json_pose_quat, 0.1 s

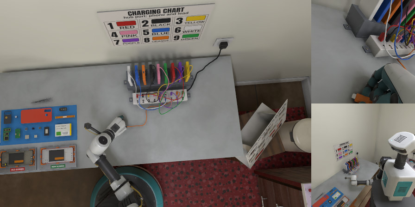R 418 -382 816, 14 -4 -99, 12 -99 6, 0, tips 18 35 106, 19 57 107, 6 43 64, -10 41 58, -22 41 52. Base. Camera 193 -476 2091, 13 -10 -99, -65 -76 -1
{"arm": {"position": [0.418, -0.382, 0.816], "rotation": [0.024, 0.995, 0.063, 0.070], "gripper": 0.000, "thumb": [0.018, 0.035, 0.106], "index": [0.019, 0.057, 0.107], "middle": [0.006, 0.043, 0.064], "ring": [-0.010, 0.041, 0.058], "little": [-0.022, 0.041, 0.052]}, "base": [0.000, 0.000, 0.000]}

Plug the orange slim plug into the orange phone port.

{"arm": {"thumb": [0.019, 0.045, 0.101], "index": [0.020, 0.047, 0.102], "middle": [0.006, 0.044, 0.063], "ring": [-0.010, 0.041, 0.057], "little": [-0.021, 0.041, 0.052]}}
